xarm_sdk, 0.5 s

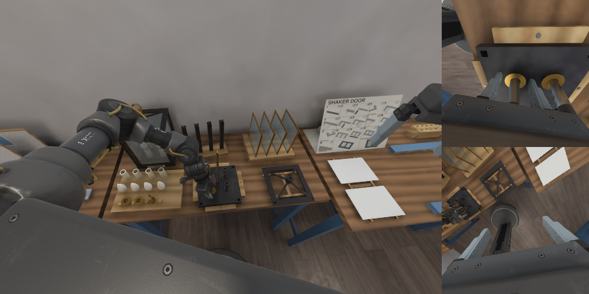R 428 -309 506, 0 0 -100, 0 -100 0, 110. L 418 141 38, 3 -23 -97, 99 11 0, 54. Base. Head 14 52. Camera 123 18 773, 60 15 -79, 25 -97 0
right.set_servo_cartesian([427.6, -308.6, 506.1, -180.0, 0.0, 0.0])
right.set_gripper_position(850)
left.set_servo_cartesian([418.4, 141.0, 37.6, 179.9, 13.6, 96.4])
left.set_gripper_position(420)
base.move(0.0, 0.0, 0.0)
head.move(14.3, 52.0)

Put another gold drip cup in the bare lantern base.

right.set_servo_cartesian([427.5, -308.5, 506.1, -180.0, 0.0, 0.0])
left.set_servo_cartesian([406.5, 193.8, 83.6, 179.9, 13.6, 95.2])
base.move(-0.1, 0.0, 0.0)
